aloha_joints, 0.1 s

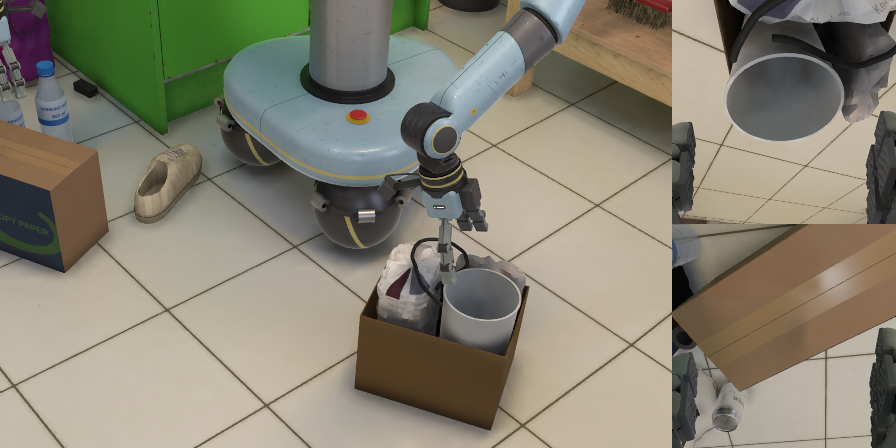R joints 52 0 55 0 -87 0, 628 -241 331, 0 0 -100, 0 100 0, 104. L joints -14 55 93 40 -72 128, 234 585 305, -22 23 -95, -86 -50 8, 104. Torso joints 91. Camera 1092 1323 1240, -50 -61 -62, -79 61 4
[-0.238, 0.961, 1.624, 0.705, -1.248, 2.233, 1.00, 0.904, 0.000, 0.965, 0.000, -1.512, 0.000, 1.00, 0.091]

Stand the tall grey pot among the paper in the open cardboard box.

done
